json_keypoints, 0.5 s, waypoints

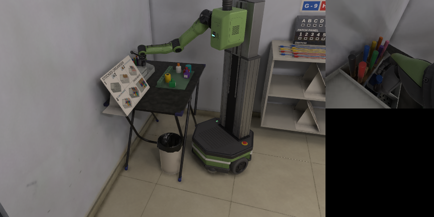R 468 -588 770, 22 -7 -97, -59 -80 -7, 31, tips 15 23 125, 24 70 125, 7 70 126, -10 40 65. Base. Camera 1168 1352 1628, -35 -77 -53, -89 45 -6
{"arm": {"points": [441.4, -579.4, 886.9, 482.9, -567.5, 772.0, 452.4, -608.8, 768.3], "thumb": [14.6, 23.5, 124.6], "index": [23.7, 69.9, 125.4], "middle": [6.6, 70.0, 125.5], "ring": [-9.8, 40.0, 65.3]}, "base": [0.0, 0.0, 0.000]}

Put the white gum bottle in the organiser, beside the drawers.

{"arm": {"points": [442.3, -579.6, 1011.0, 483.6, -567.9, 896.1, 453.3, -608.9, 892.4], "thumb": [14.8, 23.1, 124.6], "index": [23.7, 70.1, 125.4], "middle": [6.6, 69.4, 125.6], "ring": [-9.8, 40.6, 65.1]}}
